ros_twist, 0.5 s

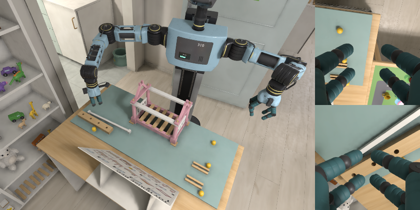R 444 -475 131, 4 -2 -100, 74 67 2, 9, tips 19 -14 128, 19 12 128, -19 10 128, -19 -11 128. L 422 356 319, 0 0 -100, 15 99 0, 34, tips 18 25 131, 19 -25 131, -19 -25 131, -19 25 131. Base. Camera 1089 28 961, -66 -14 -74, -26 96 5

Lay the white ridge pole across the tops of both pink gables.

right_twist: {linear: {x: 0.063, y: 0.243, z: 0.111}, angular: {x: 0.04, y: 0.05, z: -1.20}}
right_gripper: {position: 0.023}
right_thumb: {thumb_x: 0.000, thumb_y: -0.007, thumb_z: 0.003}
right_index: {index_x: 0.000, index_y: 0.008, index_z: 0.005}
right_middle: {middle_x: 0.000, middle_y: 0.010, middle_z: 0.003}
right_ring: {ring_x: 0.000, ring_y: -0.008, ring_z: 0.005}
left_twist: {linear: {x: 0.000, y: 0.001, z: 0.000}, angular: {x: 0.00, y: 0.00, z: 0.00}}
left_gripper: {position: 0.034}
left_thumb: {thumb_x: 0.000, thumb_y: 0.000, thumb_z: 0.000}
left_index: {index_x: 0.000, index_y: 0.000, index_z: 0.000}
left_middle: {middle_x: 0.000, middle_y: 0.000, middle_z: 0.000}
left_ring: {ring_x: 0.000, ring_y: 0.000, ring_z: 0.000}
cmd_vel: {linear: {x: 0.000, y: 0.000}, angular: {z: 0.000}}
